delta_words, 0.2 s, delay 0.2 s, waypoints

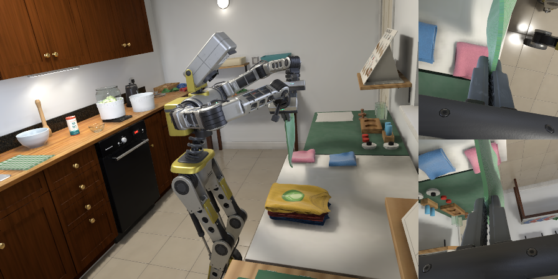R 285 381 1320, 25 74 62, -93 0 37, 5. L 363 380 1514, -8 98 -18, -93 0 37, 3. Base. Camera 1501, -4 31 95, 99 14 0

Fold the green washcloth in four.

R right 1 near 1 tipaway 0 open 2 L right 1 tipaway 0 close 3 B451500501
